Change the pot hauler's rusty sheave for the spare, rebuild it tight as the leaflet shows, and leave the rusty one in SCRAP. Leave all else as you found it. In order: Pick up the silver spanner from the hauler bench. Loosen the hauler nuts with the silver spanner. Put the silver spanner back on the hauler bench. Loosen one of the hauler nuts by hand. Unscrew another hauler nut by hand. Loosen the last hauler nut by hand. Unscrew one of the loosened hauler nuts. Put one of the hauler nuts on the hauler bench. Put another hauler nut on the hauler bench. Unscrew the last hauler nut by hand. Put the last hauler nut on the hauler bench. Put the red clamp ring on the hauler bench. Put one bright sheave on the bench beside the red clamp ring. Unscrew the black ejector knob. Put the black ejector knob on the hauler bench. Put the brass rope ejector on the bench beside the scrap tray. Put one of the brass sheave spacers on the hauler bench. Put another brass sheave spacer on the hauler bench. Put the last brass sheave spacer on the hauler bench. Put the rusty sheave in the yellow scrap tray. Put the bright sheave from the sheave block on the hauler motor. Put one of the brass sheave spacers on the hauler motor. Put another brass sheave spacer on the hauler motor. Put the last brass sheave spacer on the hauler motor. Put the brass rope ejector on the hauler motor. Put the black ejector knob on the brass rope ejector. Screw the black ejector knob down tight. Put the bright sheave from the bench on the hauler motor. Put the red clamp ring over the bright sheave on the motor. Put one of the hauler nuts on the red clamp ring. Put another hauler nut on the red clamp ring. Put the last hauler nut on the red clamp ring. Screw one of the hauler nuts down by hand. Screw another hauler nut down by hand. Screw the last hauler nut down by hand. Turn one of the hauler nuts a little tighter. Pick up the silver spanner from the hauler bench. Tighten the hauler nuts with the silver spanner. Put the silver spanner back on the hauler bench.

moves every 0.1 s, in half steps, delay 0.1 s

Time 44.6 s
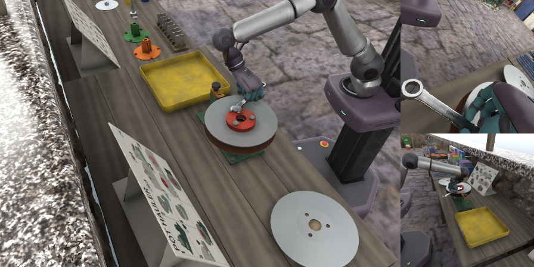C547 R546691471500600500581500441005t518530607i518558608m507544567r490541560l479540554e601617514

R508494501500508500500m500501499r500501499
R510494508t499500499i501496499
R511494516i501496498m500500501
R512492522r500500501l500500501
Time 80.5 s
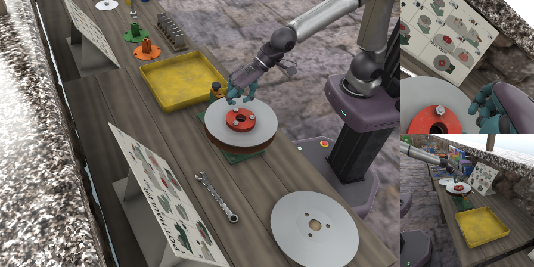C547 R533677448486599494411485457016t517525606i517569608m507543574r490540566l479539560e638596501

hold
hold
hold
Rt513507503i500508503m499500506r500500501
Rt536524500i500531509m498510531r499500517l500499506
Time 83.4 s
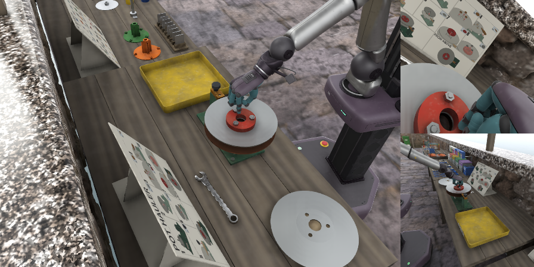C547 R535685451486599493411485456000t521544580i518548625m506544574r490540566l478538560e636596502

R488500539
R481500532i499503501
R475500521
R473498509
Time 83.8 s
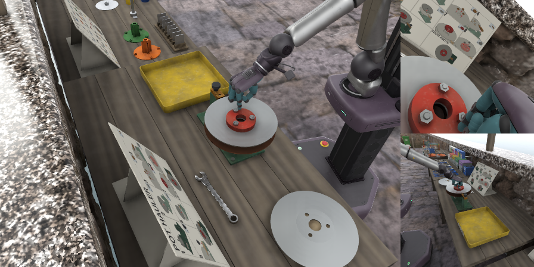C547 R534686456486599493411485456000t521544580i518544623m506544574r490540566l478538560e636596505

R473500497i498506502
R479500483i499506502
R490498475i499502501
R501498469
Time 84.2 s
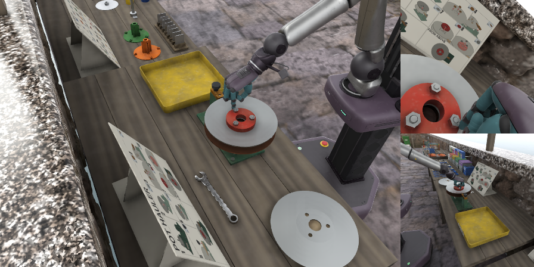C547 R531686456487599493411485457000t521544580i517548625m506544574r490540566l478538560e633597504

R513498469i500499500
R520498476i500499500
R528498485
R530498497i500496499
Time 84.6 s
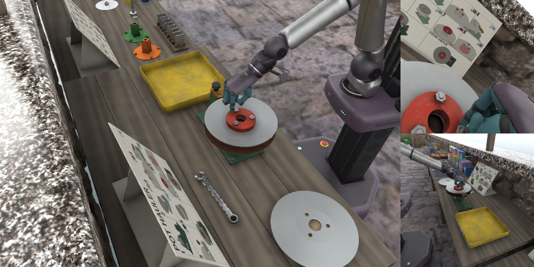C547 R531686451486599493411485456000t521544580i516553626m506544574r490540566l478538560e634597501

R528498509
R523498518
R515498530i501494498
R502500536i501493498
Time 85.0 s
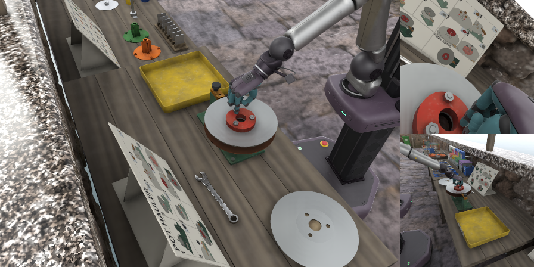C547 R535685451486599493411484456000t521544580i516554626m506544574r490540566l478538560e636596502

R489500541i501494498
R478500538i501494498
R473500523i500498499
R473500509i500501500
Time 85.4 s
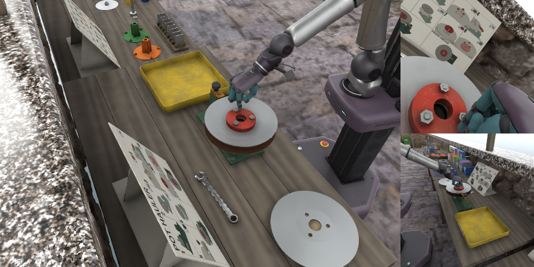C547 R534686456486599493411485457000t521544580i518543623m506544574r490540566l478538560e636596505

R477498496i500501500
R481498485i499505502
R492498475i499506502
R501498469
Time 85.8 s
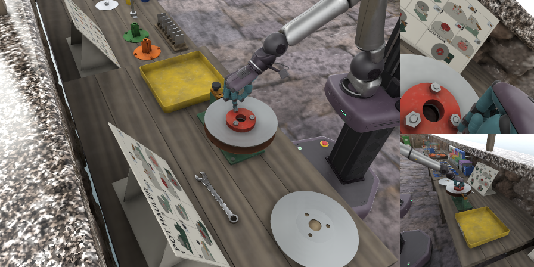C547 R530686456486599493411485457000t521544580i518545624m506544574r490540566l478538560e633597504

R513498467
R523498470i500502501
R529498481
R533498492i500497499
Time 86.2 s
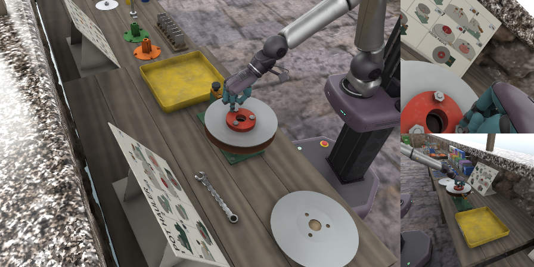C547 R531686451486599493411485457000t521544580i517553626m506544574r490540566l478538560e634597501

R530500509i500497499
R524500520i501493498
R513498530i501494498
R502498536
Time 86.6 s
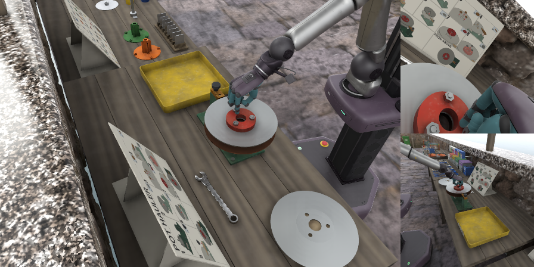C547 R536686451486599493411485456000t521544580i517552626m506544574r490540566l478538560e637596502

R488498539
R479498534i499500500
R475500521i499502501
R473500509
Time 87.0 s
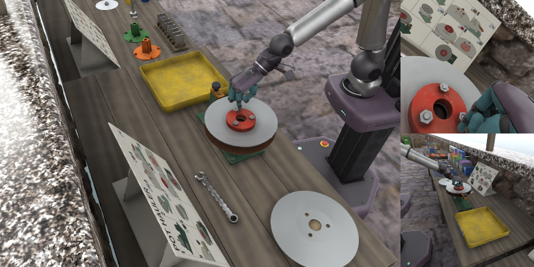C547 R535686456486599493411485456000t521544580i518543623m506544574r490540566l478538560e637596504

R477498496i499503501
R481498485i499504501
R490498475i499504501
R499498468
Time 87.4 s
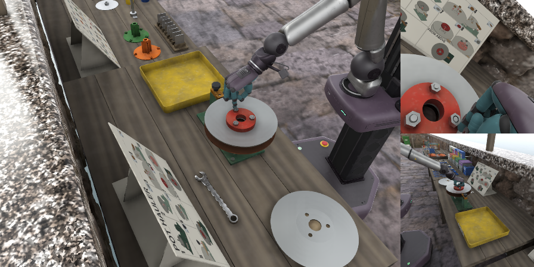C547 R531686457487599493411485457000t521544580i518544623m506544574r490540566l478538560e633597504

R513498467i499503501
R525498467i499502501
R533498478i499501500
R533498492
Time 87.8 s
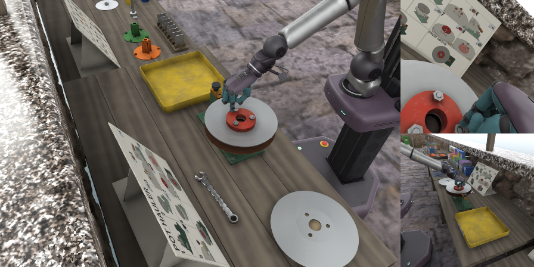C547 R531686451486599493411485457000t521544580i516552626m506544574r490540566l478538560e634597501

R530498507i500499500
R523498518i500497499
R515498528i500495499
R504500536i501493498
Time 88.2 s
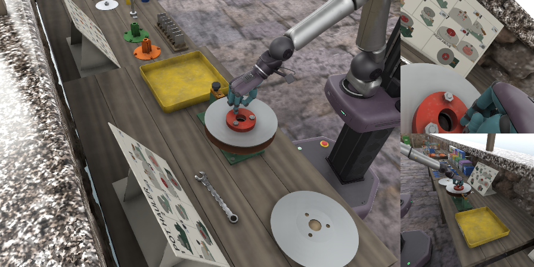C547 R535685451486599493411484456000t521544580i516557627m506544574r490540566l478538560e636596502

R493500542i501491498
R481500544
R473500541i500489497
R466500536i500489497
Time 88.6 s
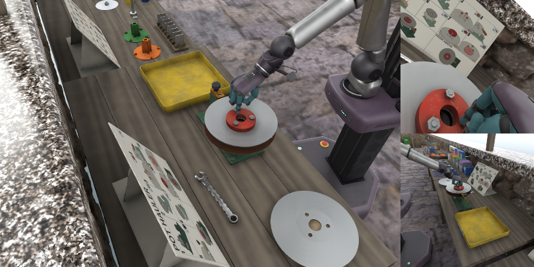C547 R536685452487599492412484455000t521544580i518556627m506544574r490540566l478538560e636596504

R465500530502506502500i500488496
R465498522i500488496
R474498515i500488496
R497500492i501487496
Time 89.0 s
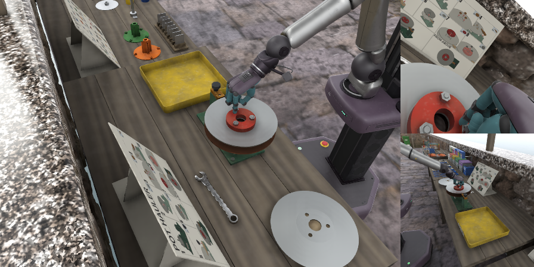C547 R530685455486599493411484457000t521544580i517550625m506544574r490540566l478538560e633597504

R515496471i501493497
R521498470
R530498476i501493497
R536500488
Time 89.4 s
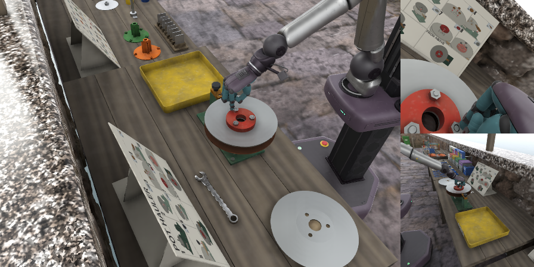C547 R530685452486599493411484457000t521544580i517551625m506544574r490540566l478538560e634597501

R536500506
R526500522i502489496
R513498530
R501500532i499503501
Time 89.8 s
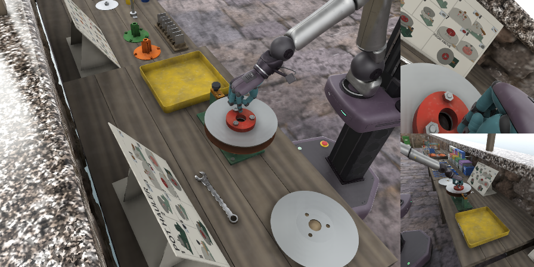C547 R536685452486599493411484457000t521544580i518542622m506544574r490540566l478538560e637596502

R491498530i499505502
R482498527
R477498518i499505502
R473500509i499504501
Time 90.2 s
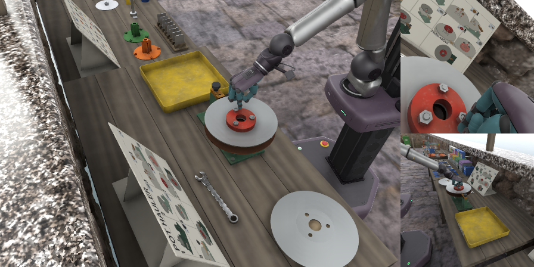C547 R534685456486599493411484457000t521544580i518544623m506544574r490540566l478538560e636596504

R475500494i499505502
R481500485i499504501
R489498486i499504501
Ri499504501
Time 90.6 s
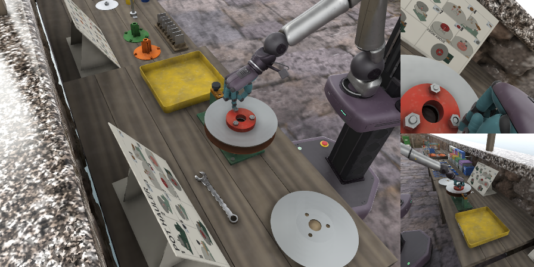C547 R530685456486599493411485457000t521544580i517546624m506544574r490540566l478538560e634597504

hold
R501498496i499505502
hold
hold
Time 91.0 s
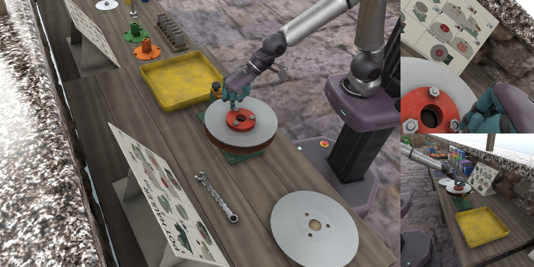C547 R530685455486599493411485457000t521544580i517550625m506544574r490540566l478538560e633597503

Ri500501500
Ri500498500
R504498497i501497499
R506498487
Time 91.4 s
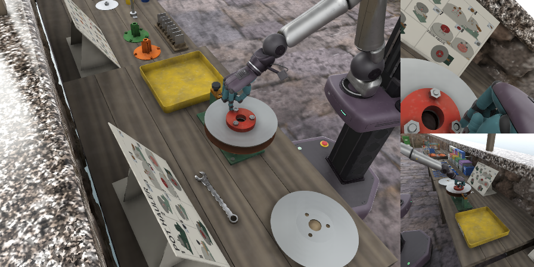C547 R530685455486599493411485457000t521544580i517552626m506544574r490540566l478538560e633597503

R511498480
R520498474
R525498481i500498499
R532498488
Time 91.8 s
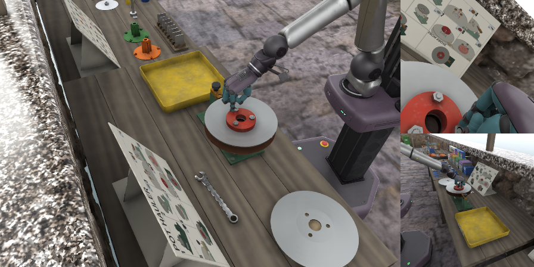C547 R531685452486599493411484457000t521544580i517551625m506544574r490540566l478538560e634597501

R533500500i500496499
R527500516
R519498527
R508498535
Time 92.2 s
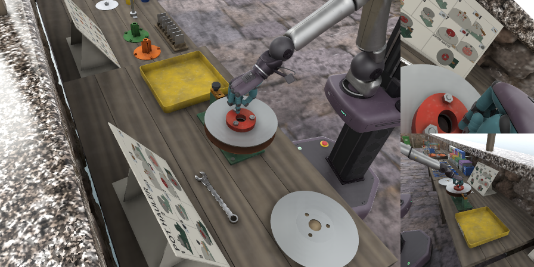C547 R535685451486599493411484457000t521544580i517548625m506544574r490540566l478538560e637596502

R496498537
R484498537
R476500528
R472500515i499504501
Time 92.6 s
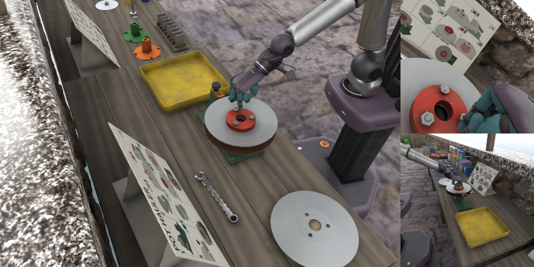C547 R535685455486599493411484457000t521544580i518544623m506544574r490540566l478538560e637596504

R474500502
R478500488
R486498478
R495498472i499503501
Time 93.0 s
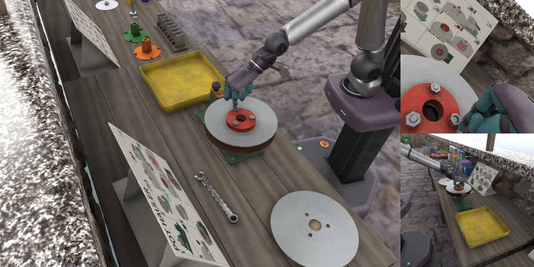C547 R531685457486599493411485457000t521544580i518545624m506544574r490540566l478538560e634597504

R507498470i499504501
R519498468i499504501
R528498475i499503501
R532498486i499500500
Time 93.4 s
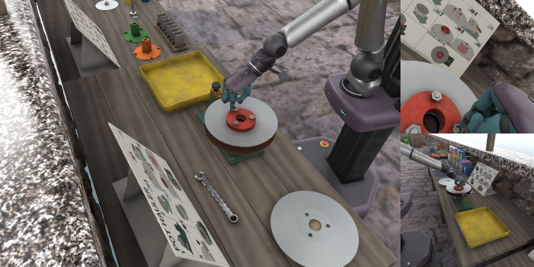C547 R530685452486599493411484457000t521544580i517551625m506544574r490540566l478538560e634597501

R533498500i500499499
R527500516
R519498525i501494498
R508500533
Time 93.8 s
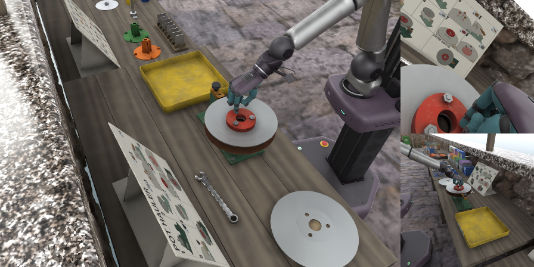C547 R535685450486599493411484457000t521544580i516552625m506544574r490540566l478538560e637596501

R497500539i501494498
R485498541i500496499
R476498535i499503501
R472498517i499502501
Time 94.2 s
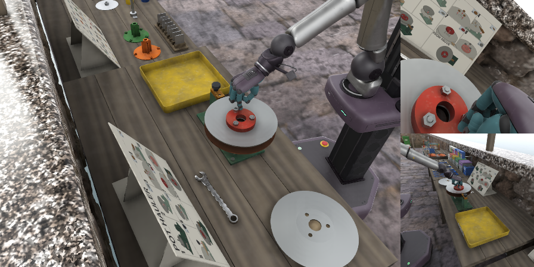C547 R535685455486599493411484457000t521544580i518544623m506544574r490540566l478538560e637596504

R472498503i499504502
R478498490
R486498480
R495498470
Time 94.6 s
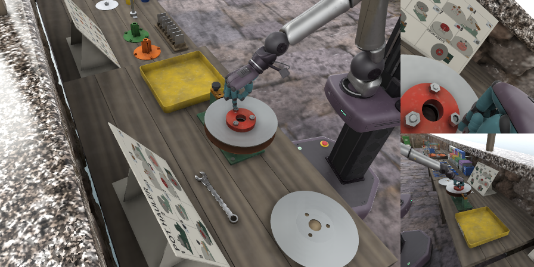C547 R531685457486599493411485457000t521544580i518545624m506544574r490540566l478538560e634597504

R506498466
R519498466i499502501
R523500470
R522500474
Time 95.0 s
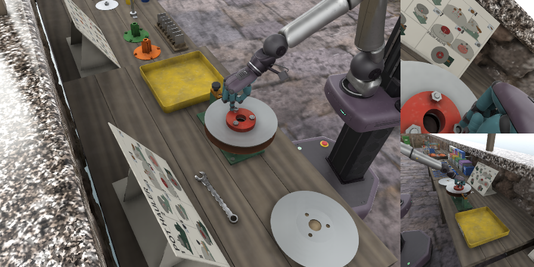C547 R531685452486599493411484457000t521544580i516552626m506544574r490540566l478538560e634597501

R520498472i500497499
R519496468
R520498462i500498500
R523502459
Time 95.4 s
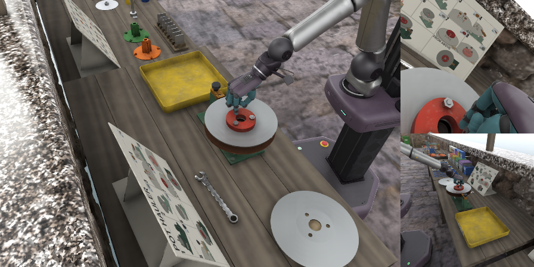C547 R533685448486599493411484457000t521544580i517549625m506544574r490540566l478538560e635597499

R512506465
R496506476
R480502489
R471500499
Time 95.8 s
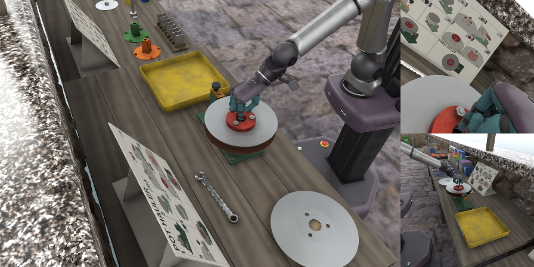C547 R535685442486599493411484457000t521544580i517546624m506544574r490540566l478538560e636597496

R470498501
R473498495
R479498485
R488498478i500502501
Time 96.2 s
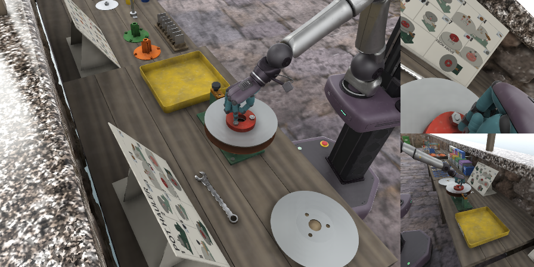C547 R530686441486599493411485457000t521544580i518546624m506544574r490540566l478538560e631599494

R499498472
R511498468i499503501
R521498470i500501500
R529498479
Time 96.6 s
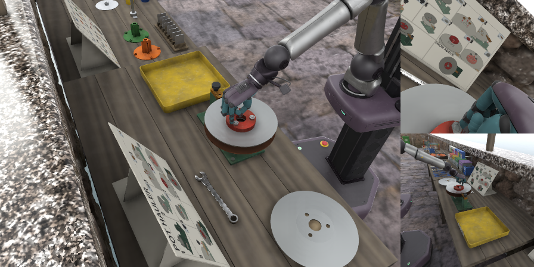C547 R529686437486599493411484457000t521544580i517551626m506544574r490540566l478538560e631600492

R533498492i501496499
R532498507i500497499
R526498520i500497499
R515500530i500496499
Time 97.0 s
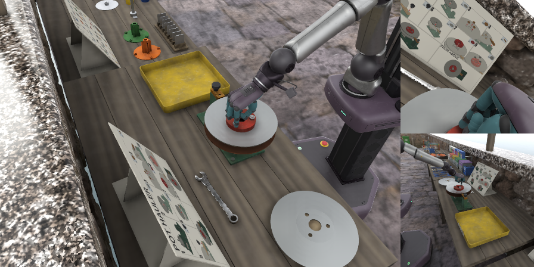C547 R533686435486599493411484457000t521544580i517550625m506544574r490540566l478538560e633599491

R504498536
R492498538
R483498533
R477500522
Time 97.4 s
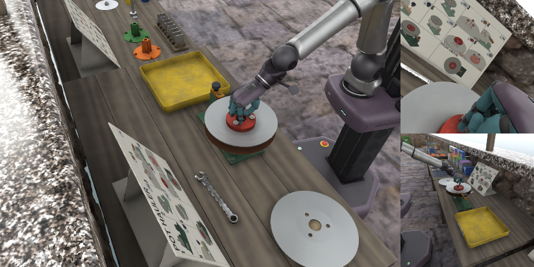C547 R534685440486599493411484457000t521544580i518544623m506544574r490540566l478538560e634598494

R475500508i499503501
R473500499
R481498485i499503501
R488498478
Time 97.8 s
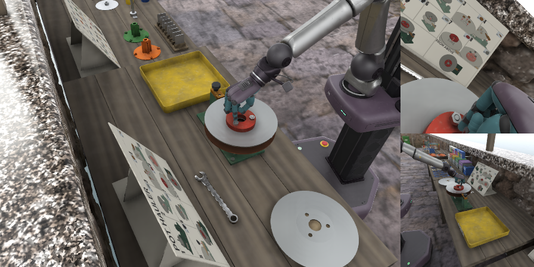C547 R530686441486599493411485457000t521544580i517546624m506544574r490540566l478538560e631599494

R499498472
R511498468
R522498472i500501500
R529498481
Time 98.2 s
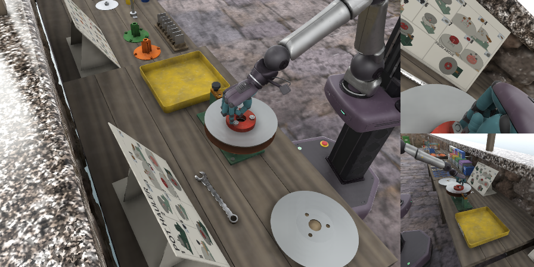C547 R529686437486599493411484457000t521544580i517552626m506544574r490540566l478538560e631600492

R531498493i501496499
R529498505i501492498
R525498518
R517500528i501492498
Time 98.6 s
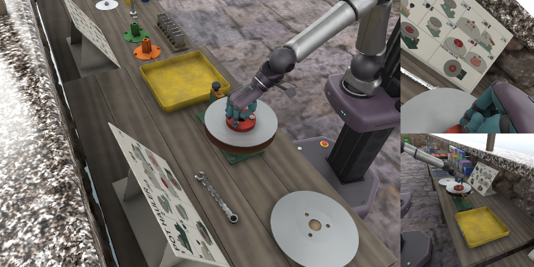C547 R533685435486599493411484457000t521544580i516554626m506544574r490540566l478538560e633599491

R506498535
R493498540i500497499
R481498534
R476500524
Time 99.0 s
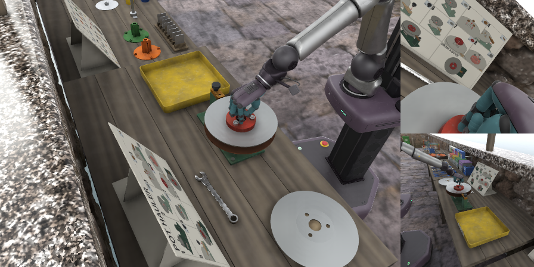C547 R535685439486599493411484457000t521544580i518544623m506544574r490540566l478538560e635598494

R473500511
R475498498i499502501
R480498491i499503501
Ri499503501
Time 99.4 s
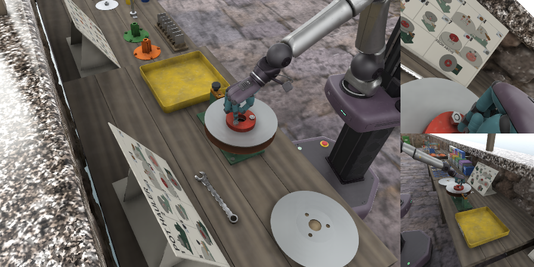C547 R531686441486599493411485457000t521544580i518545624m506544574r490540566l478538560e632599495

hold
Ri499503501
Ri499503501
hold
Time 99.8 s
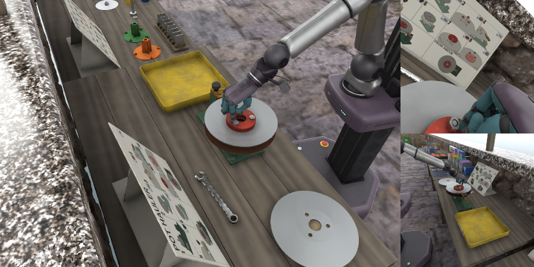C547 R529686440486599493411484457000t521544580i517547624m506544574r490540566l478538560e631599494

hold
R502498489
R503498481i500499500
R508498474i500498499
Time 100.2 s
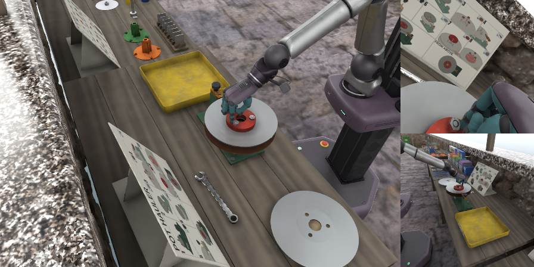C547 R529686440486599493411484457000t521544580i517551625m506544574r490540566l478538560e630600493

R514498475
R523498480i500498499
R530498487
R530498499i501495499
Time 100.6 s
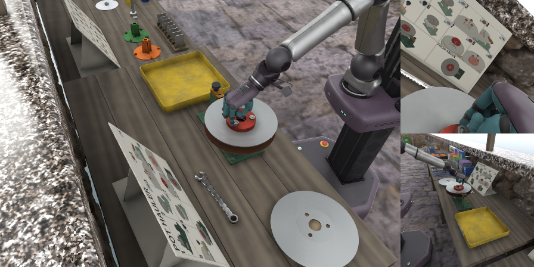C547 R531686435486599493411484457000t521544580i516553626m506544574r490540566l478538560e632599491

R527498514
R521498525i501493498
R510498533
R499498539i501493498
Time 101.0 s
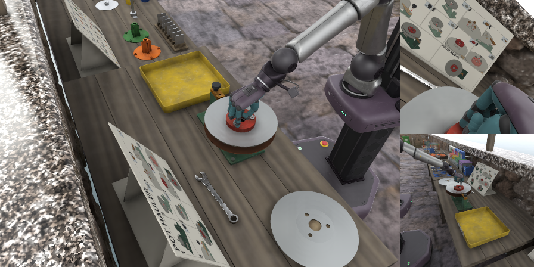C547 R534686435486599493411484456000t521544580i517552626m506544574r490540566l478538560e634599492

R484498539i501495498
R477498530i500498499
R474498517i500498499
R474498504i499503501
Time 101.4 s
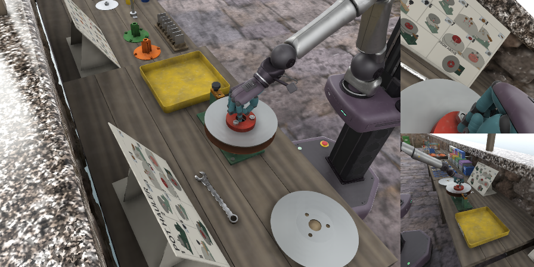C547 R533685441486599493411484457000t521544580i518544623m506544574r490540566l478538560e634598495

R477498494i499505502
R484498480
R493498473i500502501
R505498469i499503501
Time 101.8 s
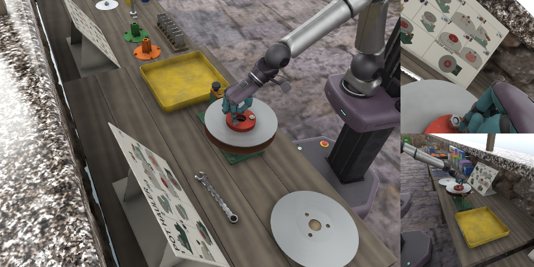C547 R529686440486599493411485457000t521544580i517546624m506544574r490540566l478538560e631600493

R517498469
R525498478
R530498487i500497499
R531498501
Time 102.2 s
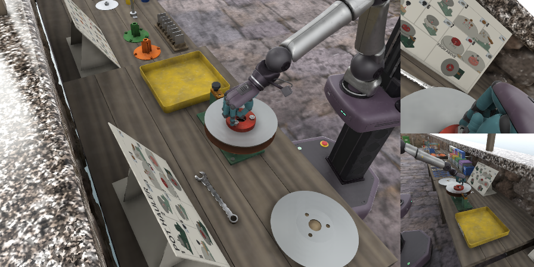C547 R530686436486599493411484457000t521544580i516552626m506544574r490540566l478538560e631600491

R528498511
R522498525
R512498532
R499498539i501495498
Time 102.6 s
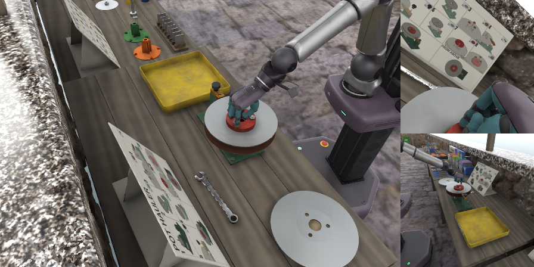C547 R534685435486599493411484456000t521544580i516553626m506544574r490540566l478538560e634599492

R485498543i501494498
R476498537i500497499
R473498519
R474498502i500502501
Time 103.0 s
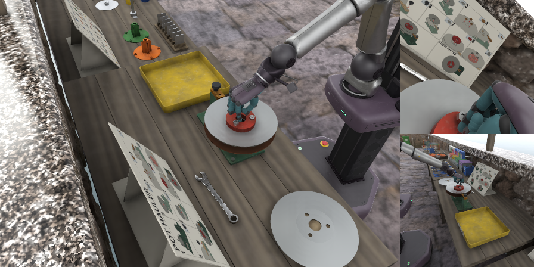C547 R533685441486599493411484457000t521544580i518544623m506544574r490540566l478538560e633598495

R478498492i500502501
R487498482i499503501
R493498473i499505502
R505498469i499504501
